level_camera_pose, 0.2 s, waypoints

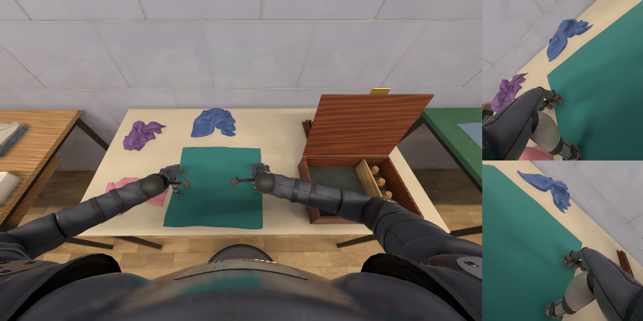R 61 693 345, 0 100 2, -4 -2 100, 88, tips 15 -6 124, 21 97 125, 4 97 125, -12 98 122, -28 96 106. L -274 693 332, 0 100 2, 3 2 -100, 92, tips 15 10 123, 21 -97 125, 4 -97 125, -13 -97 122, -28 -96 106. Base. Head 0 57. Camera 707, 0 84 54, 100 0 0
R515673336500600502496498600088t500500500i500500500m500500500r500500500l500500500 L431673333500600502503502400092t500500500i500500500m500500500r500500500l500500500 B500500500 E500500

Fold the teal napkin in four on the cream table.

R515673336500600502496498600078t500510501i500496500m500497500r500493500l500496502 L431673333500600502503502400079t500488503i500504501m500502500r500506500l500504502
